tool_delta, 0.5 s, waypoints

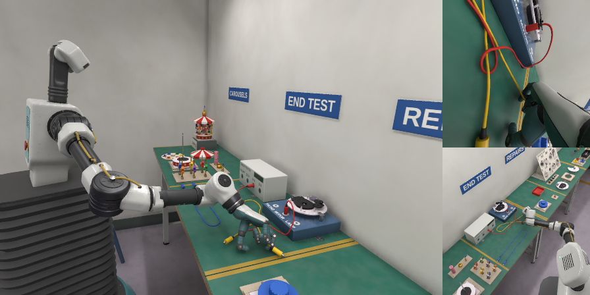R 118 479 654, 7 82 -57, 99 0 11, 31, tips 15 15 108, 16 78 109, 6 43 75, -10 40 66, -21 39 59. Base. Camera 1281, 1 25 97, 100 -3 0

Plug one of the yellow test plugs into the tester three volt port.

R496502487502502504501t500499500i499502501m500500500r500500500l500500500
